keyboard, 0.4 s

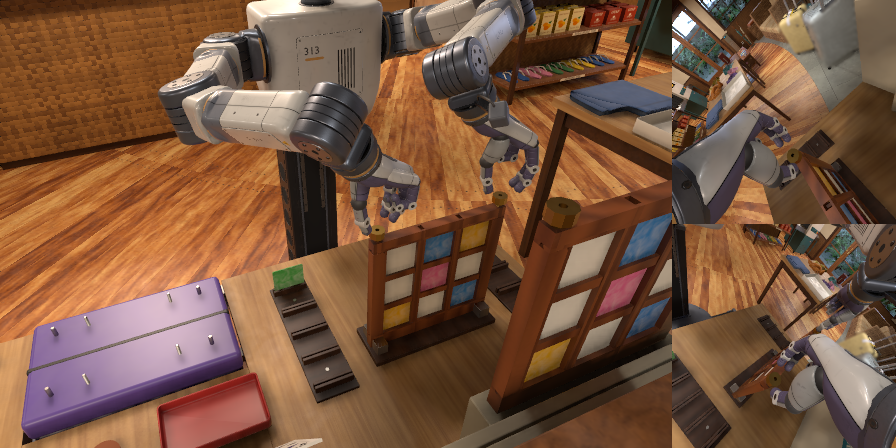R 52 419 567, 0 100 0, 72 0 69, 35, tips 14 22 124, 24 71 125, 6 72 125, -10 40 66, -21 39 59. L 265 418 656, 0 100 0, -98 0 -21, 34, tips 15 -22 125, 24 -72 125, 6 -72 125, -10 -40 66, -21 -39 60. Base. Camera 719, -2 60 80, 100 3 0

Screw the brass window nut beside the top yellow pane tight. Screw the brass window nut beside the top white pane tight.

R> f9 x1 L> f8
